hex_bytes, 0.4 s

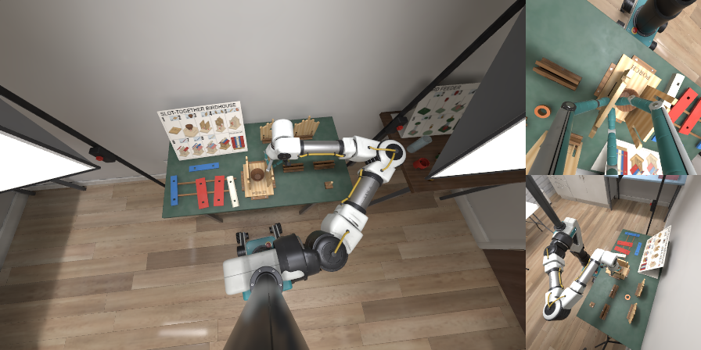R 32 846 370, -13 99 -4, -98 -13 -11, 10, tips 0 -14 202, 10 3 198, -11 2 198. Base. Camera 988, 0 93 36, 100 0 0

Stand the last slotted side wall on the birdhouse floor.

7FE7FF837800800800F01800800800800800800800800800800800800
